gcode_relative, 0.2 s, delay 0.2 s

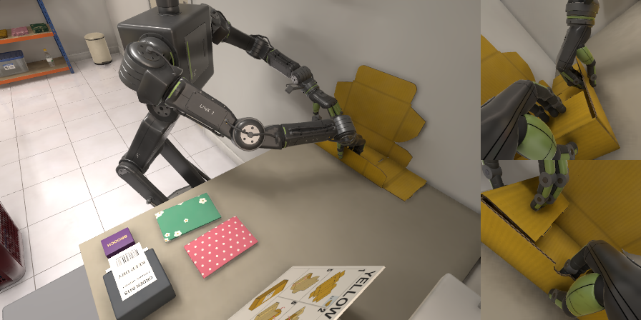R 633 31 832, 6 8 -100, 53 84 10, 0, tips 16 36 124, 20 49 125, 5 48 123, -12 46 121, -28 49 109. L 559 151 876, 32 -23 -92, -75 53 -39, 46, tips 15 -17 124, 21 -77 125, 5 -79 125, -13 -77 121, -27 -80 109. Base. Camera 442 -767 1460, -19 71 -67, 97 26 0

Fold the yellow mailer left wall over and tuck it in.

T2 G91 G1 X3.1 Y1.0 Z-7.9 A2.9 B4.4 C-0.4 S44.7
T2 M100 (middle) -0.8 1.2 0.1
